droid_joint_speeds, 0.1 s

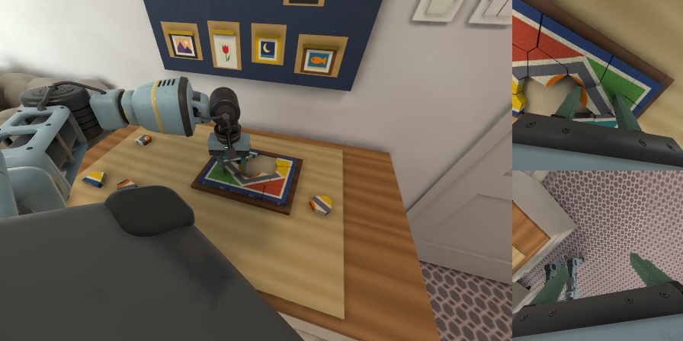R joints 39 122 12 108 126 -96 21, 376 -446 333, 0 0 -100, 0 -100 0, 110. L joints 108 73 -83 110 -96 85 -103, 462 400 46, 1 0 -100, -64 77 -1, 55. Torso joints 334. Base. Head 43 46. Camera 197 55 477, 51 48 -71, 68 -73 0

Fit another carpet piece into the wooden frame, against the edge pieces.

[-0.01, 0.00, 0.00, 0.00, 0.00, 0.00, 0.00, 0.00, -0.01, -0.01, 0.00, -0.01, -0.01, -0.01, 0.01, 0.52, 0.000, 0.000, 0.000, 0.00, 0.00, 0.00]
